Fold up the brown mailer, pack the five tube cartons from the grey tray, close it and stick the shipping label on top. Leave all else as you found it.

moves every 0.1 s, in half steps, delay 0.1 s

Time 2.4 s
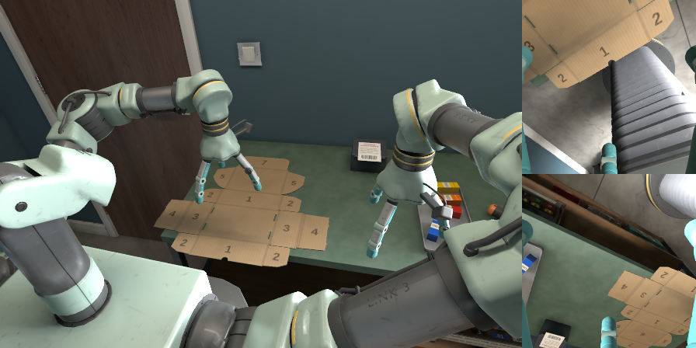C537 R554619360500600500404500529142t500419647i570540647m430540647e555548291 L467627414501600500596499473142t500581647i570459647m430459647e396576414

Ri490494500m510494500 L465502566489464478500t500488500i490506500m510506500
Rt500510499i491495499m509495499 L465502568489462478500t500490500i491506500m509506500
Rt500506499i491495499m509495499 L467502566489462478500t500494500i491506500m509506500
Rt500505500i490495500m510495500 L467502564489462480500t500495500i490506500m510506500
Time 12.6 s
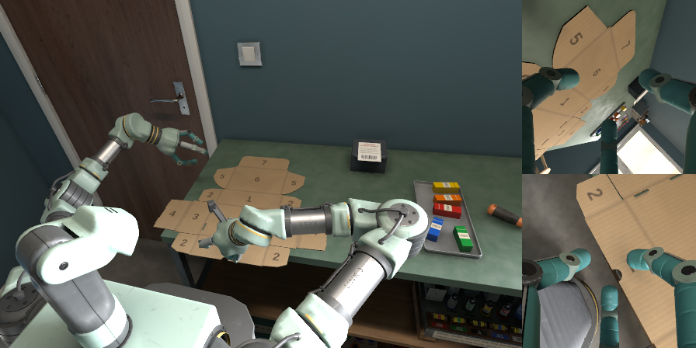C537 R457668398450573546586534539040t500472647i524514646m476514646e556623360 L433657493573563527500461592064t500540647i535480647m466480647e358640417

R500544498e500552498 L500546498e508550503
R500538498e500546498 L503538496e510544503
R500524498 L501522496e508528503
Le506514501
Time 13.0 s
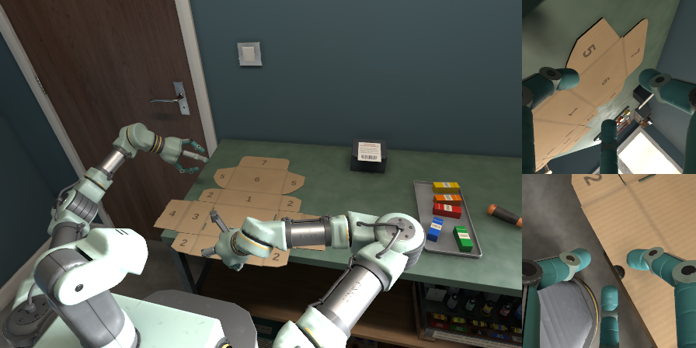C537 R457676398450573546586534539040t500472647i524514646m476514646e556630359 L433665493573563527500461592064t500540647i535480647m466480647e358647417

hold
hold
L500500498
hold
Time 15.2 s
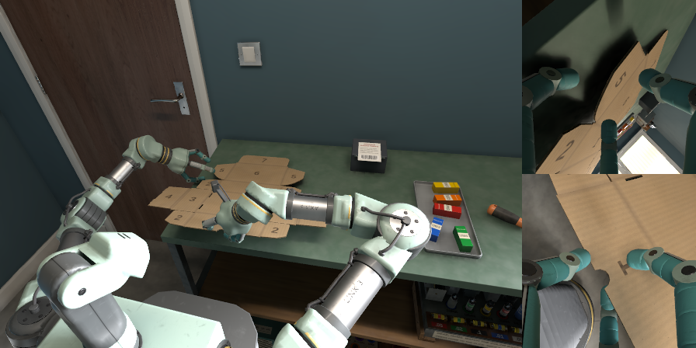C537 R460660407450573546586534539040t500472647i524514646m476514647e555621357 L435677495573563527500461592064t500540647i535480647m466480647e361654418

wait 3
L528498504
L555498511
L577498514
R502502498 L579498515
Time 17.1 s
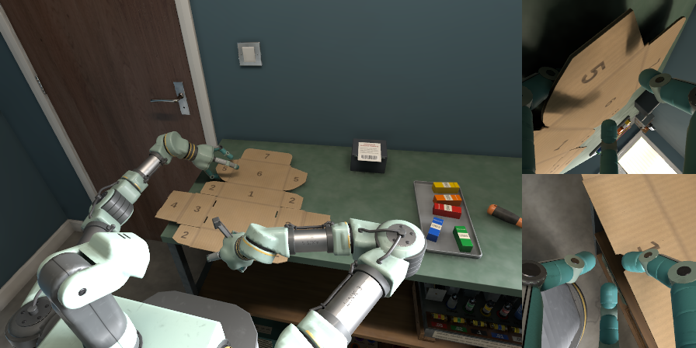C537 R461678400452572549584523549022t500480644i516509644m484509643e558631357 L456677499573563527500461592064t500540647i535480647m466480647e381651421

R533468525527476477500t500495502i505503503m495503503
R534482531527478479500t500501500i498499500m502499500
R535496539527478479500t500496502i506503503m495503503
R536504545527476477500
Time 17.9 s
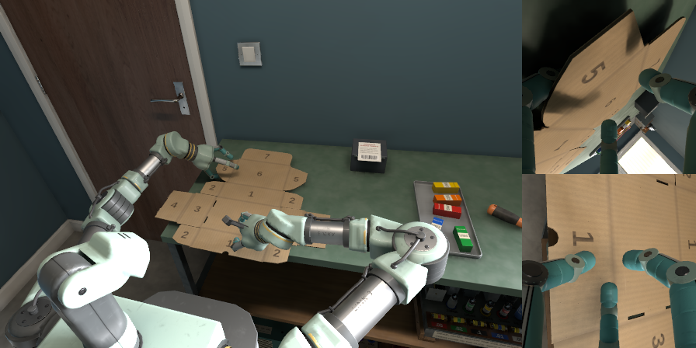C537 R474676415455567559566480573031t500477646i521512647m480512647e563628349 L457677499573563527500461592064t500540647i535480647m466480647e381651421

R534514545527478479500
R529518540525480481500 L499494496500502500500t500499500i498501500m501501500
R521530527516486488500 L501486490508512499500i499501500m501500500
R510536513 L506476483516524500500
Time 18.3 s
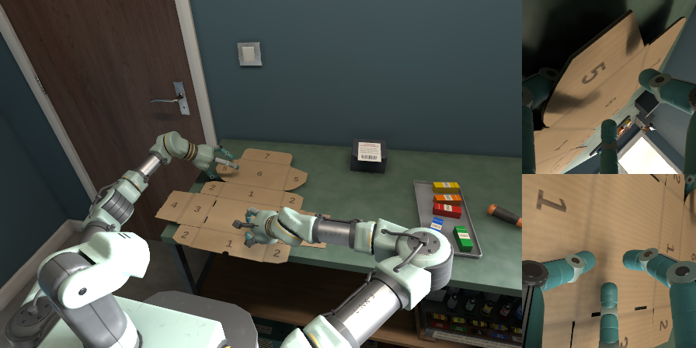C537 R480680423455563563553462576031t500477646i521512647m479512647e564630348 L457676499573563526502460592063t500539647i534480647m466480647e381651421

R504528503 L505468478522532499500t500496499i495503499m505503499
L503462476522536499500t500493499i491505498m509505498
R500510498 L497460475522536499500t500492498i489506497m510506497
Rt500498501m496498501 L495458475524536499500t500502501i501499501m498499501
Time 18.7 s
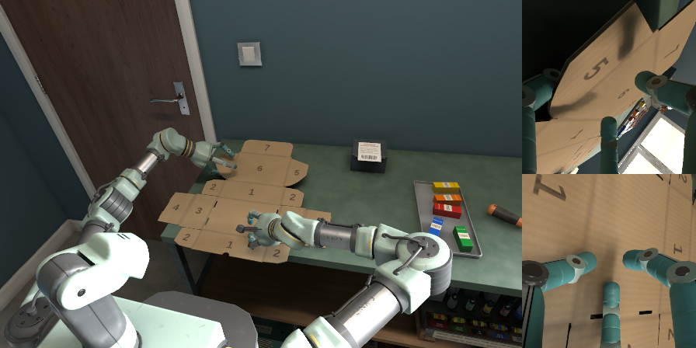C537 R480682424454562564552461576029t500478646i521512647m483514645e565633348 L457671495579559518520447583049t500533645i529484645m473484645e382648421

Rt500497502 L494456473524534499500m494497502
Rt500497501m494498502 L492458469525534497500t500504501m494497502
Rt500497501m493497502 L488460466523534497500
Rt500496501m491497503 L487462464523536497500m501500500
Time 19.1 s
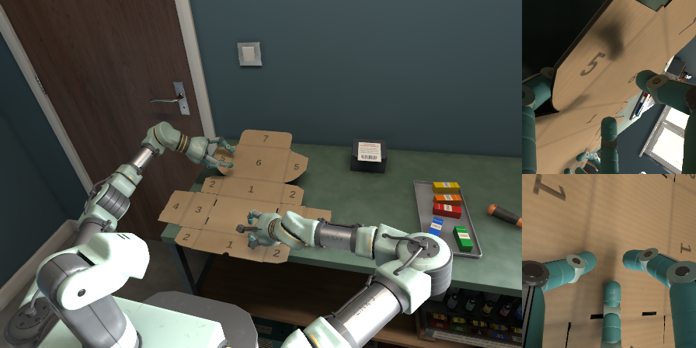C537 R480682424454562564552460576029t500477646i521512647m484513645e565633348 L457664491582556511534436569059t500537647i534481647m469482647e380646421

Rm490497503 L485462464525536495500t500496499i492504498m506503499
R498512498m489497503 L485464462525534495500t500492498i486507496m511506497
Rm487497504 L483468459523534493500t500487497i480511494m516509495
Rm486497504 L485470458523534493500t500494498i486507496m508505497
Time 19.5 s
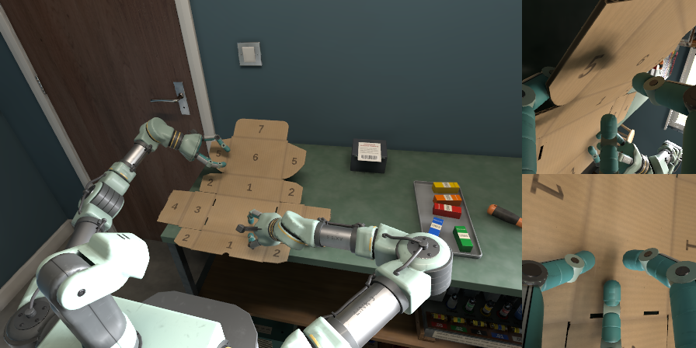C537 R480682424455562564552460576029t500476646i521512647m485512645e565632348 L453657483585552500546425547043t500529645i530485645m478487644e376644421

Rm485497504 L484472457523534493500t500505502i499499501m493496502
Rm484497504 L484472455525534491500t500508503i504496503m489494504
Rm483497504 L483474449526532489500i504496502
Rm482497504 L479478445528528488500t500501501i498499500m499499501
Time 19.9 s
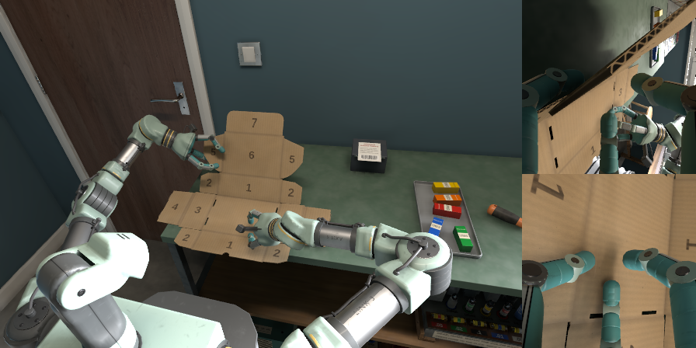C537 R480682424454562564552460576029t500476646i521512647m484512645e565632348 L450652476587549489550416523053t500533647i534482648m472484646e371644420

Rt500497502m481497504 L478482441530524488500t500496499i491504498m506503499
Rm481497504 L476484438532522488500t500492498i486507496m510506497
Rm480498504 L477488434534522486500t500492498i485509496m510506497
Rt500496501 L479492433534520484500t500501501i498501499m498499501
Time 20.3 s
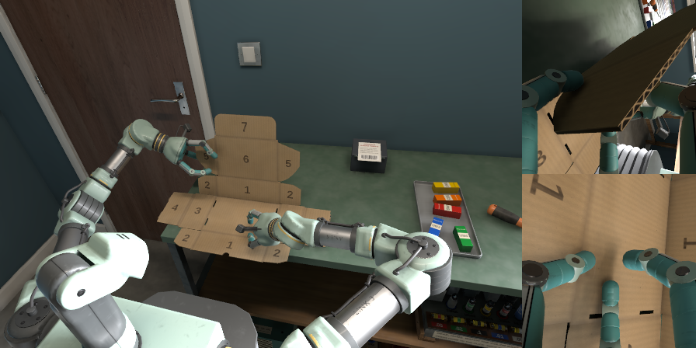C537 R480682424454562564551460576030t500476647i521512647m482512646e565632348 L446649464589544486544410499038t500527645i527484646m480489644e359650418

Rm480498503 L479500433534518484500i499501500m493496502
L479506433534518484500t500504501i500500501m493496502
Rm482499502 L477514432536518485500e451554471
Re495498505 L479518433536516485500i495503500
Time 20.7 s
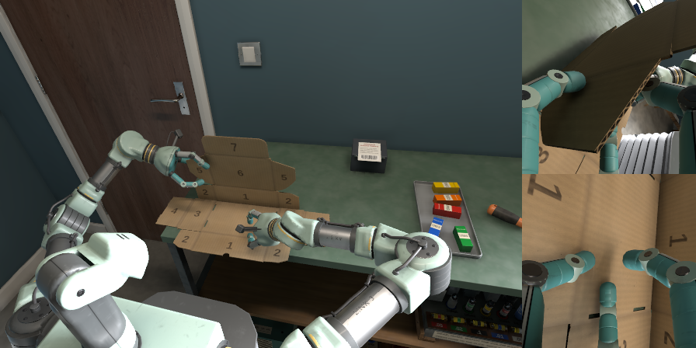C537 R480682424454562564551460576032t500476646i521512647m479511647e565633348 L442650452591538485534410473046t500530646i529483647m475485646e348658412

L479524435536516487500
L480526437536516489500i494503499
Rm483500503 L483528445532514490500
L488528456527512494500i495503498
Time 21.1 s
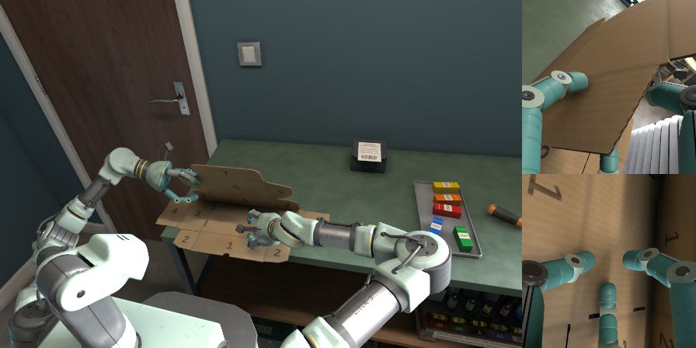C537 R480682424454562564551460576032t500476646i521512647m478511647e564632348 L438655442592535485524415453045t500530646i527484647m474485646e341665408

Rm484500503 L494518473517508496500
Rm484500502
L501500496
Rt500495502 Li495502498
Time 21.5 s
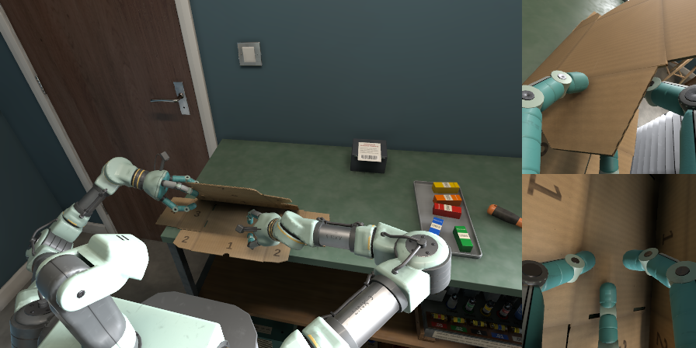C537 R480682424454562564551460576032t500476646i521512647m478511647e564632348 L437658438593534484520420443045t500530646i527485647m474485646e337669404

Rm485501503
L501500496502500500500t500499501i494502498
L496510485508502499500
L491516477514506498500t500498499m503502499
L491502495502502500500t500496499i493504498m505503499
Rm486501503 L491480523486494502500t500497499i494503498m504502499
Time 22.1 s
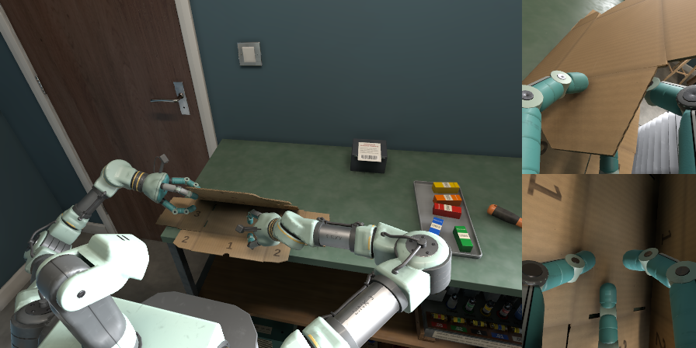C537 R480682424454562564551460576032t500476647i521512647m478511647e564632348 L436660435593534484518423439044t500530647i527485647m475486646e335670402

L488464547471488504500t500499500i495502499m501501500
L480464556467488508500t500502500i499499500m497498501
Rm487501503 L468466560467488508500t500503500i501498500m495497501
R502506498 L457468563470488510500i502497500
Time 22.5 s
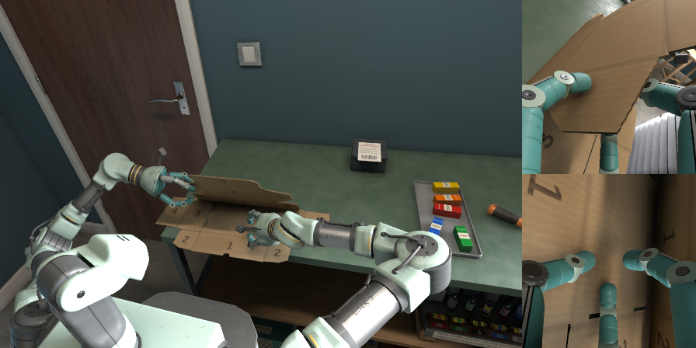C537 R480682424454562564551460576032t500476647i521512647m478511647e564632348 L434655442593534485523416451039t500528646i526487646m477487646e337666405

R502484498t500494502m487502503 L441474561475488509500
R502462498496504501500t500490501i503502500m484504502 L431482549479490509500t500498500i500499500m502501500
R500458502489510507500t500485500i510506500m477509500 L429502505487488510500t500496499i493503498m506503498
R497472504480516513500t500492499m490507499 L439516458496484514500t500490497i485508495m513508495
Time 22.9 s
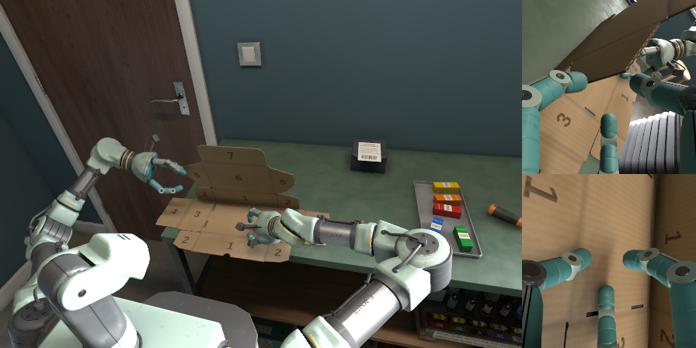C537 R481679424455563563553462576046t500469648i522512647m466514649e564628348 L422651455592537485532410470045t500530646i528484646m474485646e336658406

R499488508473520519500t500497499m503504498 L469526433503476521500t500485494i478512491m520512491
R501494510471522520500t500502499m510500499 L501524434505472525500t500501501i501500501m499500501
R502496512471522520500m509499499 L530524439504468527500t500507503i509495504m491495504
R503498510471522520500 L542524441504468527500
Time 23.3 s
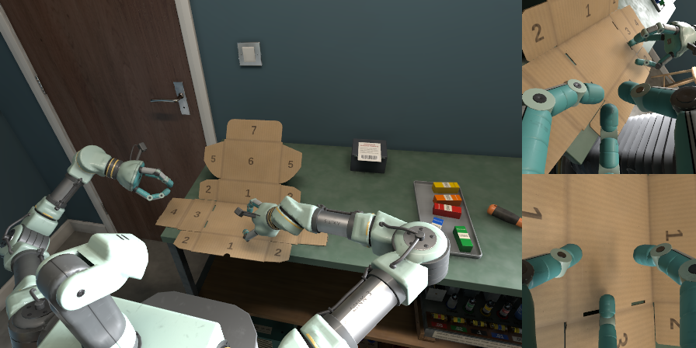C537 R480677426455568558566481573058t500464647i531517647m466519647e562626350 L417656445587549499547416475020t500521644i515492643m486492642e324658397

R503496510471522520500 L546526442504466529500m493496503
R503494510473524521500 L546524442504466529500
R503496510473524521500 L548522442504466527500
R503498510473522521500 L550522442502466527500
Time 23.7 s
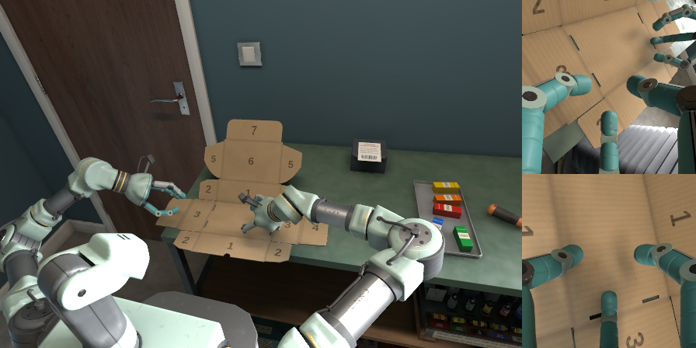C537 R481676428454572552577503564056t500464647i531517647m469518647e561626352 L425662435575564518566427485039t500528646i524486646m476486647e324654398

R502498512471522520500 L552520444502466527500
R502496512471522520500 L554518447504466529500
R503496510471522520500 L557516449504466527500
R501496510473522521500 L561514452504466527500
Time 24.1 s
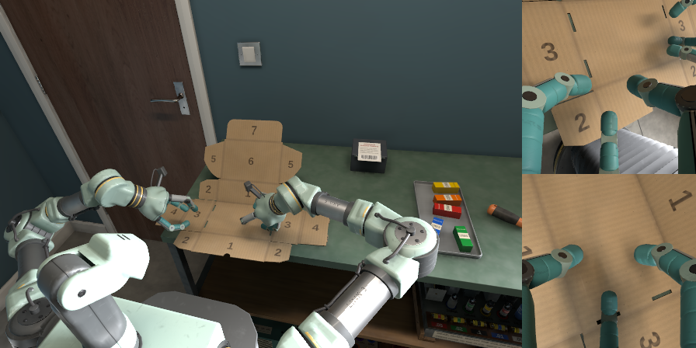C537 R481677430452575546583522552056t500464647i531518647m469518647e560628354 L433666426560574532578438497039t500528646i524486646m476486647e333650406

R503498510471522520500 L563512452504466527500
R503496510471522518500 L563512452504466529500
R503496510471522518500 L563512452504466529500
R501496510473522519500e490506515 L563514454504466529500e669412517
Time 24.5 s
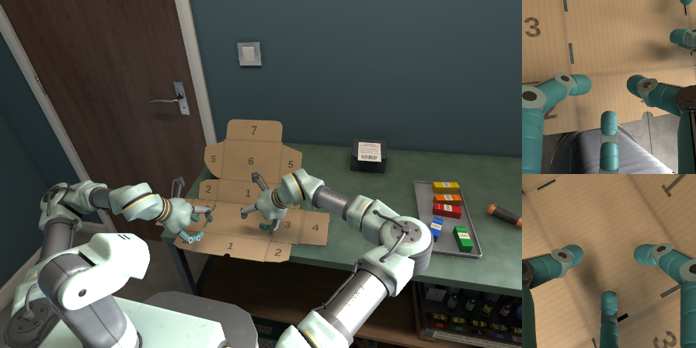C537 R481676432448576539585541534056t500464647i531518647m469518647e558629356 L444669418538581545587452513039t500528646i524486646m476486647e359637418

R500498512473522521500e490508515 L561514454504466529500e666408498
R500496512473522521500 L561516452504468527500e662412479
R503498510471522520500 L562526442503474521500e653434470
R501498510471522520500 L561534438502484514500e635468468
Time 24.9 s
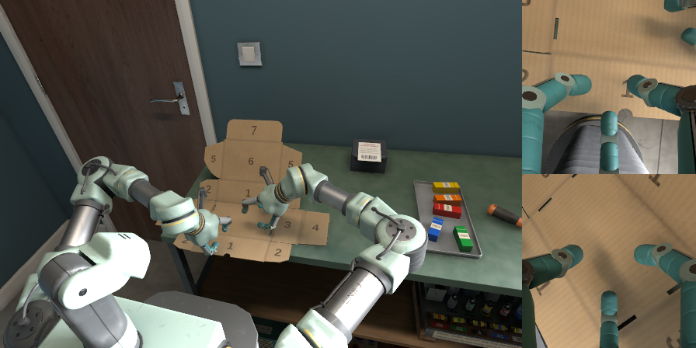C537 R482676435442575532581558511056t500464647i531518647m469518647e556631359 L456673409509584553589469533039t500528646i524486646m476486647e397617416

R500496512471522520500 L541526453501492508500
R498498512471522518500
R498496512471522518500 L501500496
R497496510473522519500
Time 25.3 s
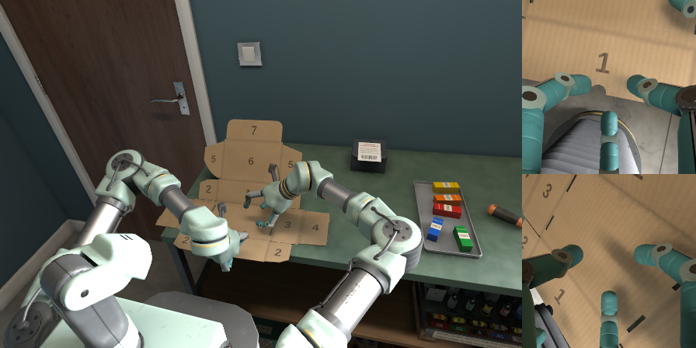C537 R482676437437573527573567488056t500464647i531518647m469518647e555633361 L463677402502584555589473538039t500528646i524486646m476486647e409615413

R499496506
R500498502493506505500
hold
R498498498500500500500
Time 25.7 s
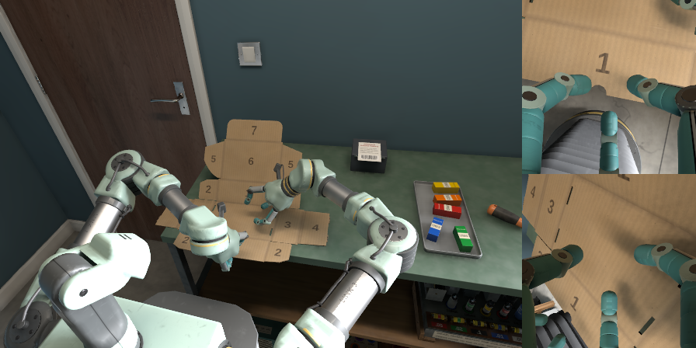C537 R482676438434571525566571475056t500464647i531518647m469518647e554634362 L463677402502584554589473538039t500528646i524486646m476486647e409615413

hold
hold
L498498498
R496496499
R494496499 L496498499
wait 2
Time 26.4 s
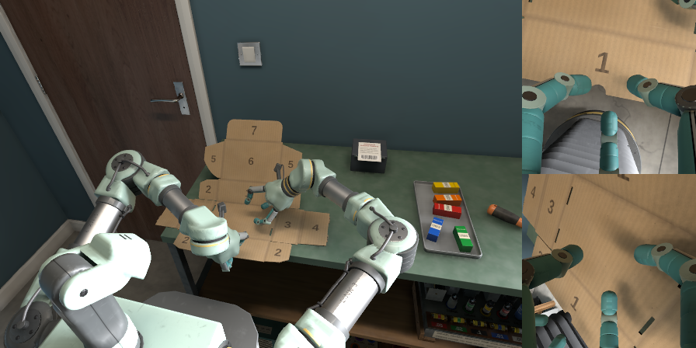C537 R482676438434571525566571475056t500464647i531518647m469518647e554634362 L463677402502584554589473538039t500528646i524486646m476486647e408615414

hold
hold
R500514502 L502514500
R499530504 L503532504500498498500e505520505
R501544508500498500500 L503544506e510522503
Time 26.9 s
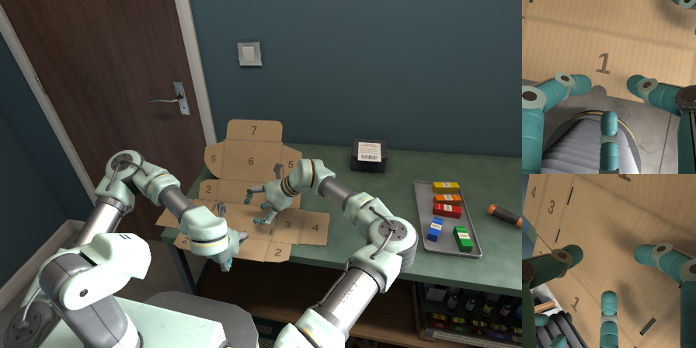C537 R482676439434571525566571475056t500464647i531518647m469518647e554635362 L463678402502584554589473538039t500528646i524486646m476486647e409616414

R501540508 L505540511502498500500e510518503
R499528504500498500500 L509524525514498500500e515500496
L511504540524500499500e516472486
Ri502505501 L509468540520510499500e494450485
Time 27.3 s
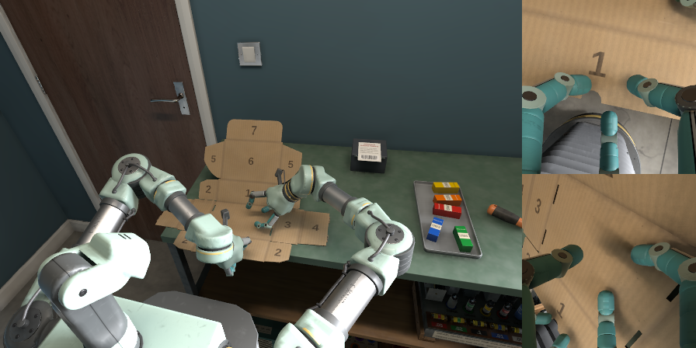C537 R483682440433570524566571476053t500464647i529513646m468513646e554639363 L465685406501581558588471538039t500528646i524486646m476486647e412617413

Ri503507501m500506501 L506436529510520499500
Ri503508502 L506418529498528500500
Ri503509502m500507502 L509420540490528501500
Ri503509502m499508502 L514432558480522501500m506505497
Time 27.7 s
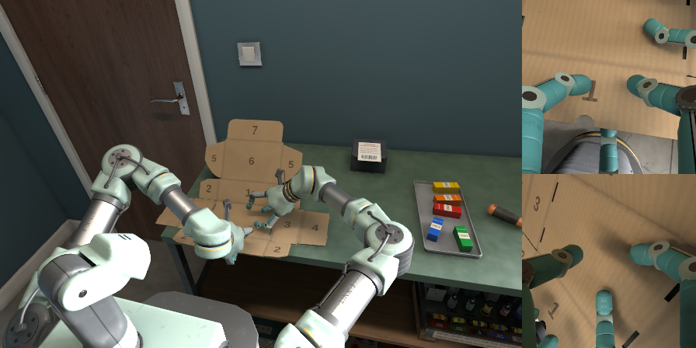C537 R483682440433570524566571477052t500464647i530513645m469511645e553638363 L466675412509578562592469525044t500528646i524486646m470481649e403608412

Ri503510502m500512502 L518448573473514502500m508507497
Ri503511502m498511502 L523468586471506504500m510508496
Ri503512503m498512502 L520484579475502505500m511509496
Rm498512502 L508492531492500501500m512509496
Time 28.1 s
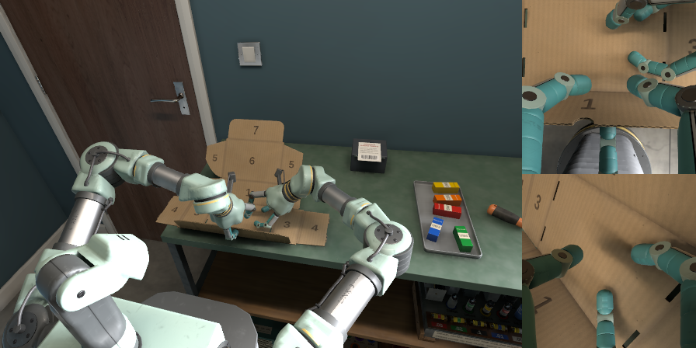C537 R482682440433570525566571477053t500464647i530514645m469513646e553638363 L470667424511587548595476522044t500528646i524486646m470482648e396609414

Ri504512503m499513502 L491496477508500497500m505505498
Ri505513503m499514502 L467508457508500497500t500496499i495503499m506504498
Ri505513503m499514502 L450522469500500500500t500495499i493504498m505503498
R498516498i505514502m499515501 L437532488490500503500t500494499i493504498m506503498
